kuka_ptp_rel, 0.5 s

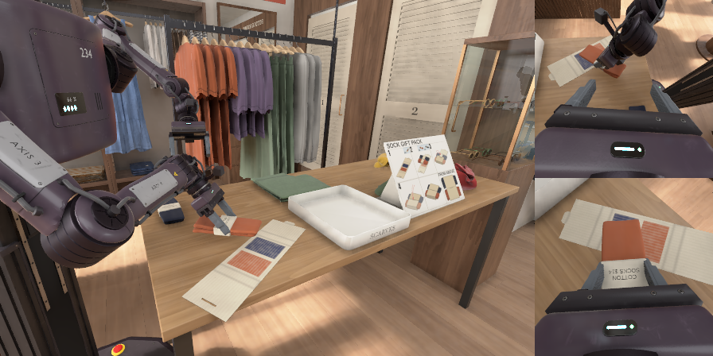R joints 37 0 -87 89 -15 -93 -72, 396 143 76, 61 -7 -79, -11 -99 -1, 66. L joints 48 132 -83 139 -25 41 -141, 249 292 248, 24 -72 -65, -94 -33 2, 100. Torso joints 799. Base. Camera 522 -526 465, -2 94 -34, 100 3 2

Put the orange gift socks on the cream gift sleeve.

R: PTP_REL {A1 -1.39, A2 3.46, A3 7.08, A4 -3.70, A5 3.64, A6 -3.75, A7 3.65}
R: GRIP(57.7)
L: PTP_REL {A1 -4.25, A2 2.23, A3 -20.35, A4 -4.96, A5 7.53, A6 -6.29, A7 -15.36}
